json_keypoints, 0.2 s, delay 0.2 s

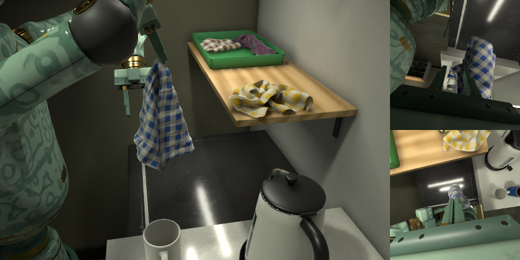R 431 -1 458, 34 1 -94, -1 -100 -1, 2. L 360 83 279, -4 -63 -78, 100 -8 1, 39. Base. Camera 348 -768 679, 18 86 -48, 98 -21 -1
{"right": {"points": [389.4, -1.8, 570.7, 430.6, 9.9, 458.1, 430.5, -11.8, 457.8]}, "left": {"points": [364.7, 158.9, 371.8, 389.1, 81.0, 279.0, 330.3, 85.5, 278.6]}, "base": [0.0, 0.0, 0.000]}

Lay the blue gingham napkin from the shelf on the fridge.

{"right": {"points": [389.6, -2.2, 570.8, 430.9, 10.0, 458.2, 430.7, -12.6, 458.0]}, "left": {"points": [346.0, 151.4, 350.3, 375.3, 66.5, 265.4, 316.3, 67.0, 265.1]}, "base": [0.2, 0.0, 0.000]}
